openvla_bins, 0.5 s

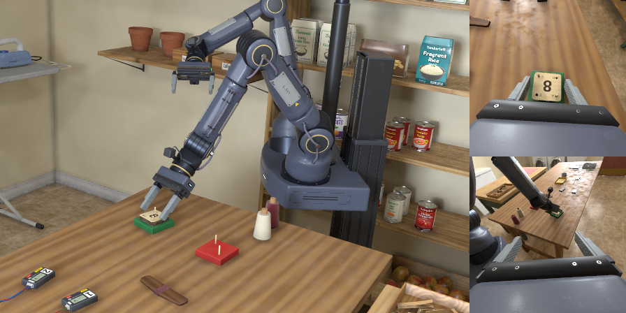R -140 -220 1945, -3 73 -68, -100 -3 1, 110. L -220 148 1619, -53 81 -27, -73 -27 62, 70. Camera 738, 7 -94 -33

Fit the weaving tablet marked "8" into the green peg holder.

128 128 128 128 128 128 255 131 113 124 128 128 128 164
